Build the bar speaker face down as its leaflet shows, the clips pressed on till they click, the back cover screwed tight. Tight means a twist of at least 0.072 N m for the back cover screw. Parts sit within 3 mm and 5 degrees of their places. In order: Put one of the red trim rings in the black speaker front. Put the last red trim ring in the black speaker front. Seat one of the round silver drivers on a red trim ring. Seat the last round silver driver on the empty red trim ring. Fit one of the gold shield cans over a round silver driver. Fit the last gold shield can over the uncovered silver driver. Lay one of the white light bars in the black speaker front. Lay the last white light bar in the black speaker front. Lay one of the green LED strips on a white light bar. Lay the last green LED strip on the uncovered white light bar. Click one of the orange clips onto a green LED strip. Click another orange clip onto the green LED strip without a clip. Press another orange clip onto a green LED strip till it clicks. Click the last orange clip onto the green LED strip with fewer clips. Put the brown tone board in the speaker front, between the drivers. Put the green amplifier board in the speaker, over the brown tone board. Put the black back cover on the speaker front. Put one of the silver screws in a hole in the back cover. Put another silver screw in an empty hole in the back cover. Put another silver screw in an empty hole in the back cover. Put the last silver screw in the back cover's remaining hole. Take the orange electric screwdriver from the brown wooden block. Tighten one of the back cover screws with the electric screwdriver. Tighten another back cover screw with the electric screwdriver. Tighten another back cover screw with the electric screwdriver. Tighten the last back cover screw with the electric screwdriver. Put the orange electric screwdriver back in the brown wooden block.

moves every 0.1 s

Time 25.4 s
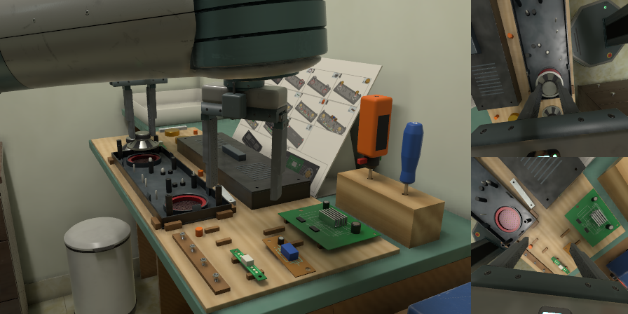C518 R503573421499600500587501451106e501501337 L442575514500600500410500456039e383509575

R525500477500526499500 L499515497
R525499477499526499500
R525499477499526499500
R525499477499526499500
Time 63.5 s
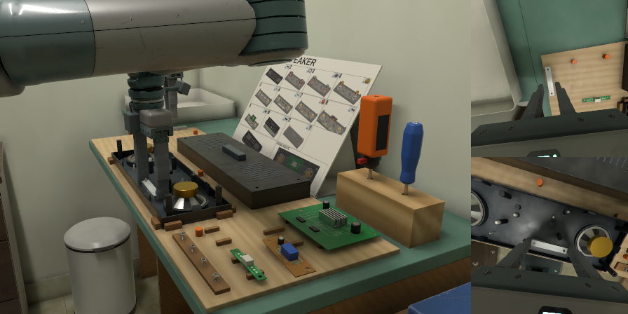C518 R456590465500600500553501415091e508505399 L450580597500600500542500409030e365510582

hold
hold
hold
R500499499500501500510
R500499499500501500505
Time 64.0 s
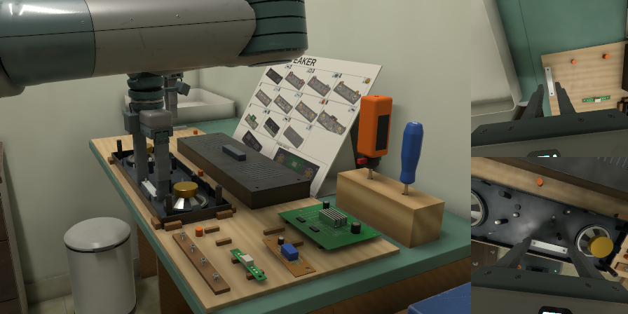C518 R456590465500600500553501415101e508505399 L450580597500600500542500409030e366510582

hold
hold
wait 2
L501511499500499500500
L501523499
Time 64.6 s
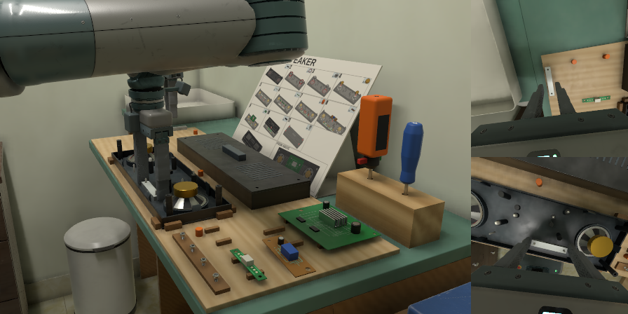C518 R456590465500600500552501415096e508505399 L450581597500600500542500409030e366511582

L502530499
L501527499
L500518499
L500509499
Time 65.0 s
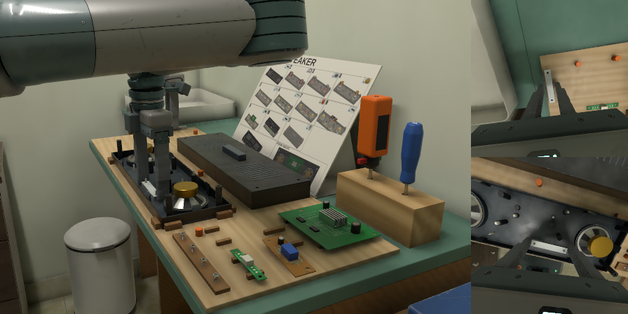C518 R456590465499600500552501415096e508505399 L450590597500600500543500410030e367515581

hold
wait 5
L499499498
hold
L500498498
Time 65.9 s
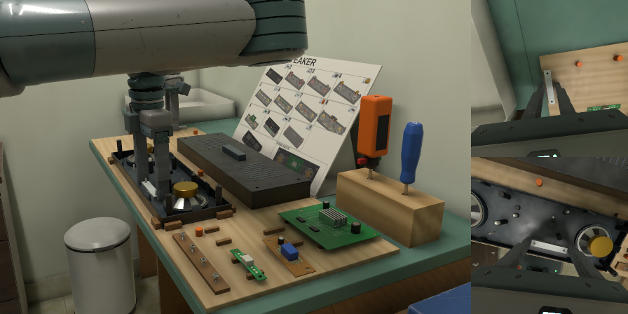C518 R456590465500600500552501415096e508505399 L450591597500600500543500410030e366516581

L500498498
hold
hold
L499499499500499499478
hold
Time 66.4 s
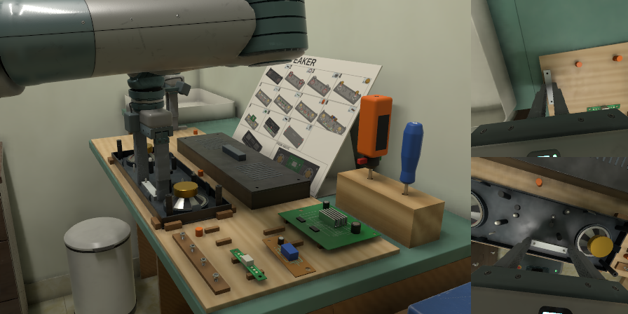C518 R456590465499600500552501415096e508505399 L450591597500600500543500410015e366516581

L499499499
hold
R499497498 L500496499
R499483499e499487499 L500481499
R501467497e498476495 L500464498
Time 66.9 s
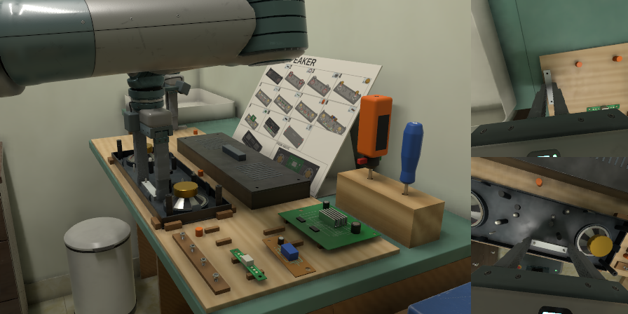C518 R456589465499600500552501415096e508504399 L450590597501600500544499410015e366515582

R505454491e499468484 L499450493501502500500
R511450481500501499500 L498447485500504501500
R521462465 L498458471500511501500
R530477452499502500460 L498472457500517501500e500486499
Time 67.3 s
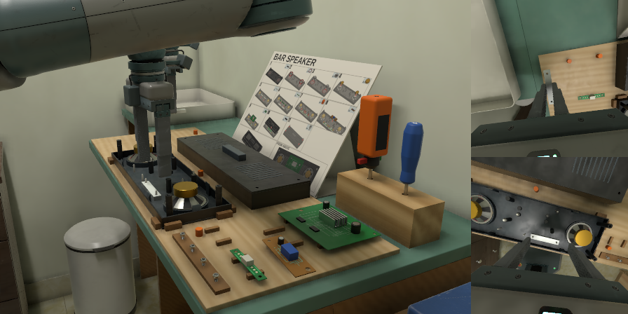C518 R459575460500600501552500414096e508494391 L450575593501600500540500408015e365509582

R537490442499502500460e503501423 L497486446500523500500e498492499
R539496438499503500460e499505417 L497493439500525500500e499495500
R539498437500503500476e494508414 L496497436499526500500
R538499437e488510416 L496499435499526500500
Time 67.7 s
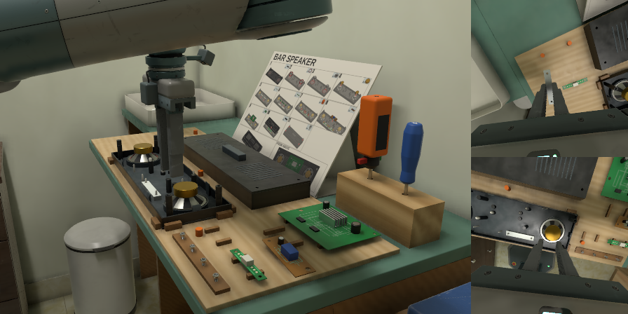C518 R471573442500600500550500413032e508495366 L449572576501600501515501401015e364506582

R539499438500503500500e483512416 L495499434499527501500
R539500438e478512420 L496499434499527501500
R539500438499503500500 L496499434500527500500
R539500437499503499500 L496499435499526500500
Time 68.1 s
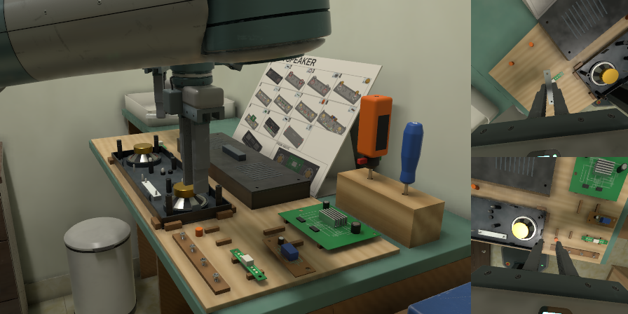C518 R484573422499600501547501412032e501499339 L448572555500600501486501401015e367506581

R539499437499503499500 L495500435499526500500
R538500438499503499500 L495499435499526500500
R536505441 L495499435500527500500
R533511446499502500500 L495499435500527500500
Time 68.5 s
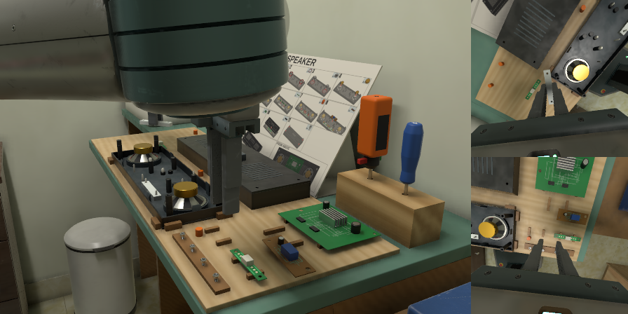C518 R496573403500600500544501410032e490504318 L447572535501600500458501409015e374506579

R524518460 L495500435499527501500e535497485
R515521475 L495500435499526501500
R506517489 L496500436499526500500
R502510496 L495499436499526500500
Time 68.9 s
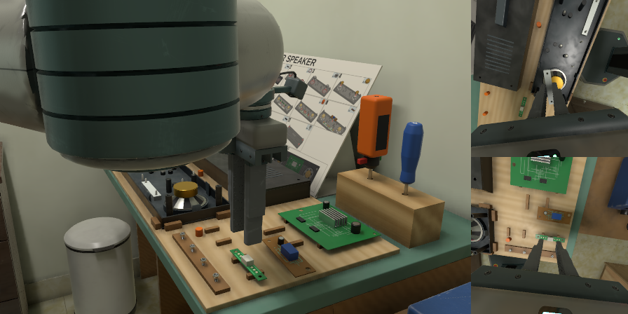C518 R502579392499600500544500410032e484508309 L446572514500600500434500425015e385505574

L495499436499526500500
R499500500500501499500 L495501437499526500500
L496510445500523500500
L496519455500519500500
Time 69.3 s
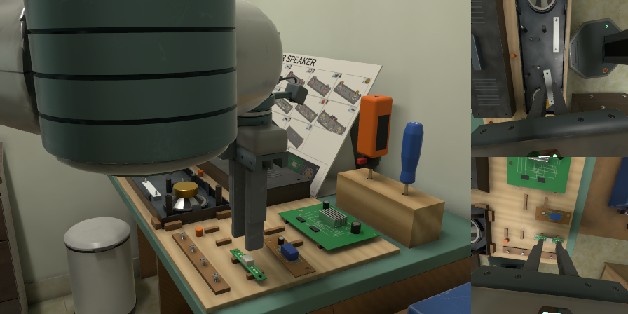C518 R503580392500600500543500410032e484509309 L445572494500600500416500447015e398505566

L497527470499512500500
L497529484499507500500
L498522494
hold
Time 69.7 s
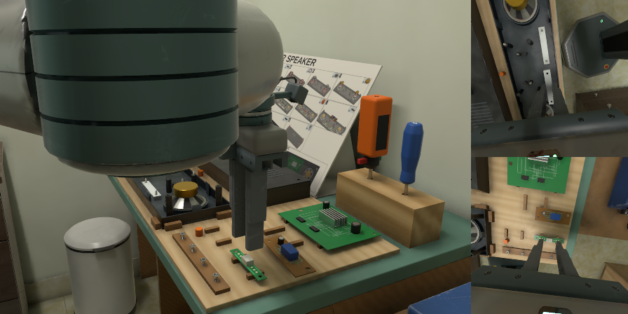C518 R503580392500600500543500410032e484509309 L444582487500600500410500456015e404512562

hold
hold
hold
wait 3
R498498501 L498500501
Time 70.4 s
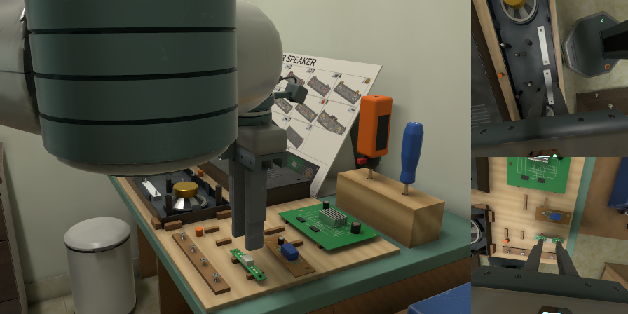C518 R503580392500600500543500410032e484509309 L444582487500600500410500456015e404512562

L498500502
hold
hold
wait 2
L499504500
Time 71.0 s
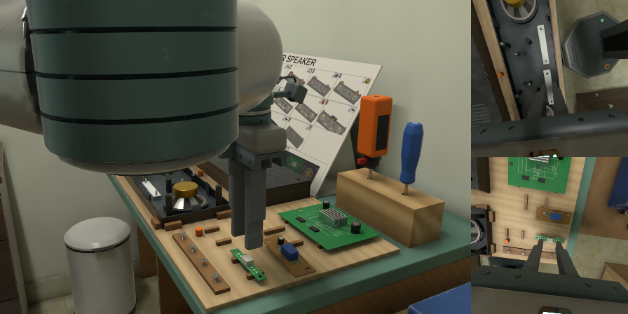C518 R502580392500600500543500410032e484509309 L444582487500600500410500456015e403512562

L499508500501500500500
L499513501
L499515501
L499515500e501508499
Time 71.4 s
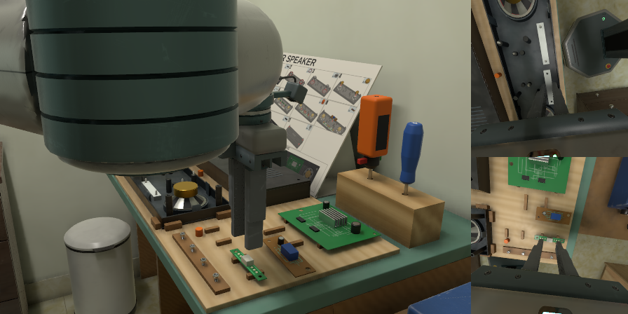C518 R502580392500600500543500410032e484509309 L444586487500600500410500456015e404514562

L499514500e501506499
L499510500e501505499
Re501497502
hold
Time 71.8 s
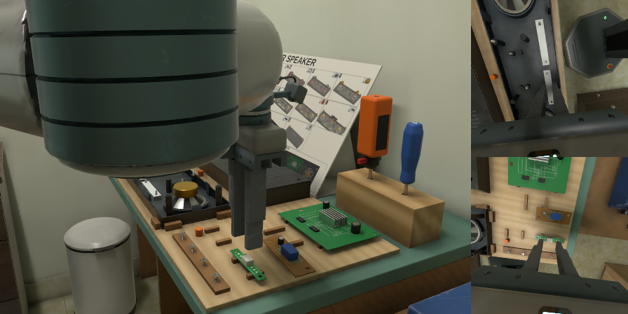C518 R502580392500600500543500410032e484509309 L444590487500600501410500456015e404516561

hold
hold
hold
L498499500500500500510
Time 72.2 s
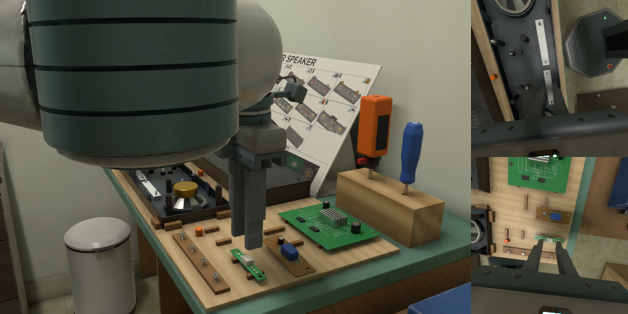C518 R502580392500600500543500410032e484508309 L444590487500600500410500456015e404516562

L498499500500500500505
hold
hold
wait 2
R499509500
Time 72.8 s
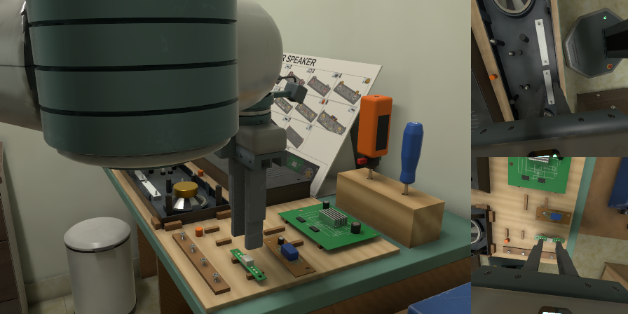C518 R502580392500600500543500410032e484508309 L444590487500600501410500456020e404516562

R499519500500499500500
R500524500
R499522500
R499515501
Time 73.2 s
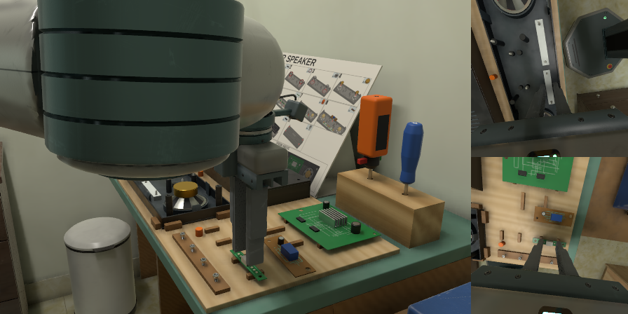C518 R503587392500600500543500410032e485510310 L444590487500600501410500456020e404516562

L499500501
hold
R499500500
L499499500
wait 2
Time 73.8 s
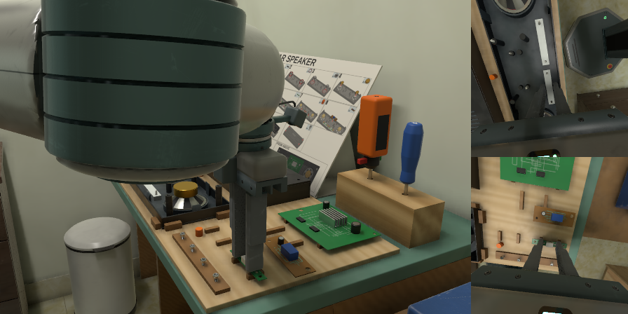C518 R503589392500600500544500410032e485510310 L444590487500600500410500456020e404516562

R499499500500500500476
hold
hold
hold
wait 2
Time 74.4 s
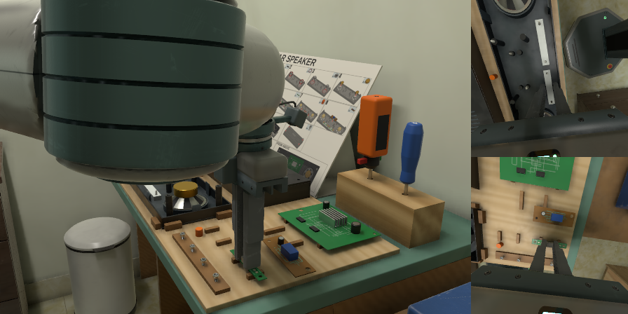C518 R503589392500600500544500410017e485510310 L444590487500600500410500456020e404516562

R498490500 L499491500
R498473501 L499476500
R495458506 L499461504
R489450515 L499452512500500499500
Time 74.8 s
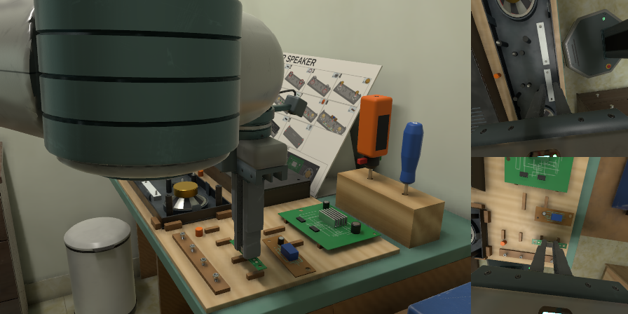C518 R502583393500600500544500410017e484509310 L444584487500600500410500456020e404512562

R479457529e518481525 L498456527
R469471545e528479541 L499469544
R462485556e534478553 L499483558499500500506
R458494561 L500493566
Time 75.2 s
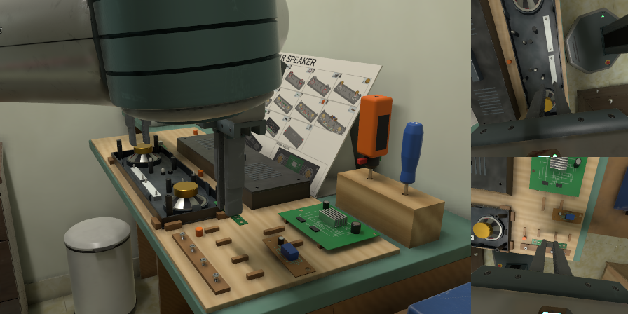C518 R495572404500600500544500410017e492503320 L444573499501600500410501456026e395506568

R456498562 L500497569
R456499562 L500498569500501500500
R456499562 L500499569
R456499563e524486584 L500499570e461501517
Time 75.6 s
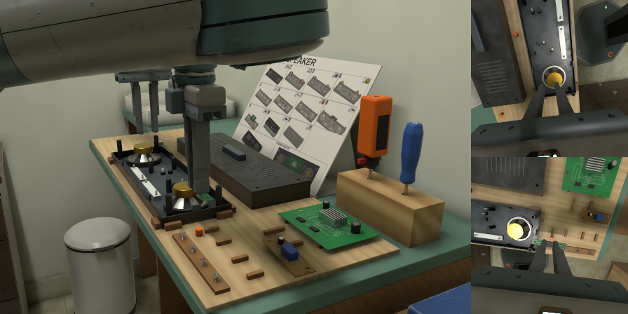C518 R482572424500600499543499410017e503498343 L445573520500600499410500457026e380507576

R455499563 L500500570
R455499563 L500499570
R455499562 L499503567
R456499562e502493588 L499509562501501500500
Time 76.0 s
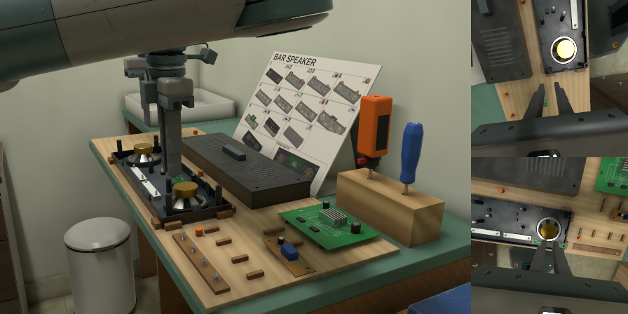C518 R468572444500600499544499410017e508494371 L446573542500600499410500457026e369508580

R459505558e498498582 L499515550
R465515550e495505572 L500520533
R473524537 L500519518
R484530522 L500513506
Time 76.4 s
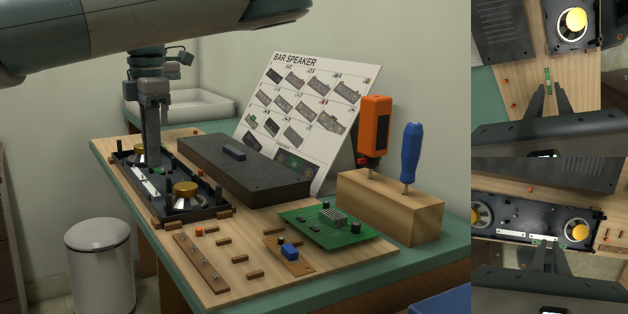C518 R457575461500600499544499410017e507494395 L446579555500600499409499458026e365511582

R492526510
hold
hold
R499502499 L499499499
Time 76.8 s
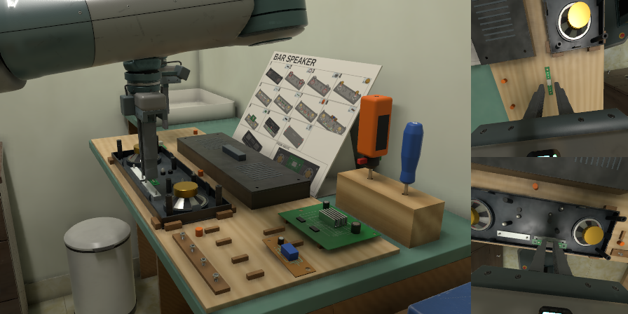C518 R455582464500600500544500410017e507499399 L446580556500600500409500458026e364512582

hold
hold
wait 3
R500499498 L500498498
R501499497 L501498497
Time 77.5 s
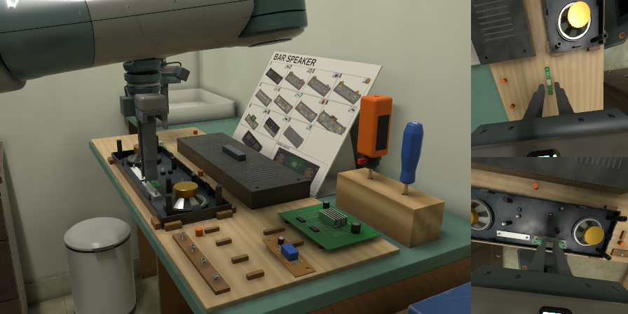C518 R455582464500600500544500410017e507499399 L446580556500600500409500458026e365512582

hold
R500500498
hold
hold
hold
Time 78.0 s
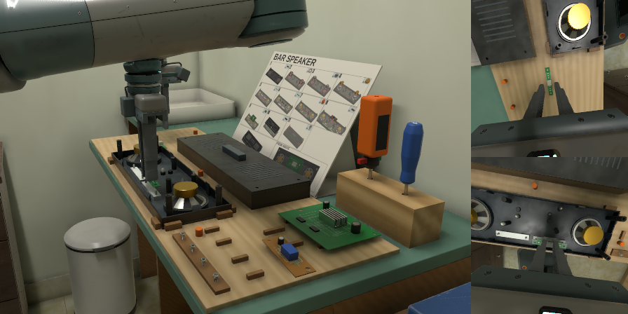C518 R455582464500600500544500410017e507499399 L446580556500600500409500458026e365512582

R500504499
R500508499499500499500
R500512499
R499513500
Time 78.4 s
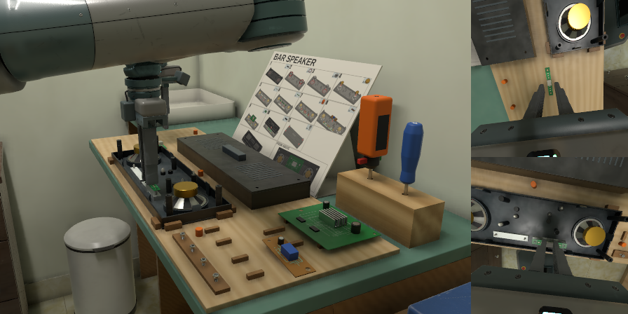C518 R455585464500600499544499410017e507500400 L446580556500600500409500458026e365512582

R499510500
L499499499
hold
hold
hold
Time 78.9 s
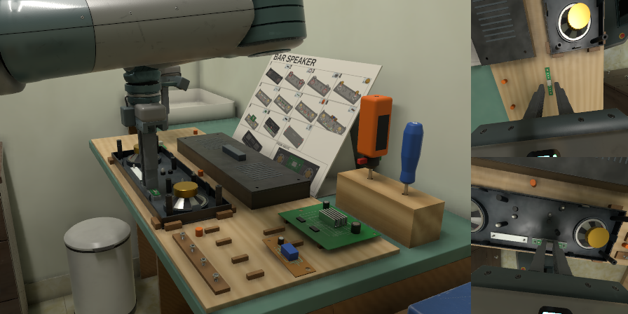C518 R455587464501600499544499410017e507502401 L446580556500600500409500458026e365512582

R500499499500500500510
R500499499500500500505
hold
hold
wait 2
